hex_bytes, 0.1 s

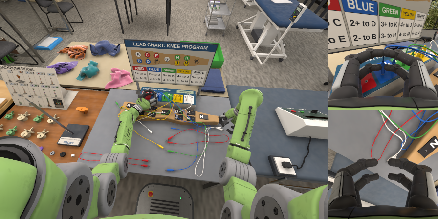R 360 671 350, 0 100 0, -52 0 85, 20, tips 19 -18 131, 18 18 130, -18 18 130, -18 -17 130. L -68 663 607, 59 -1 80, 80 0 -59, 0, tips 18 6 131, 18 -4 131, -18 -10 129, -18 9 129. Base. Camera 1543, 0 82 58, 100 0 0

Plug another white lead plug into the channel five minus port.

800800800800800800D8C8008008008008008008008008008008008007DD8017FC800800800FFF800800800800800800800800800800800800800800800
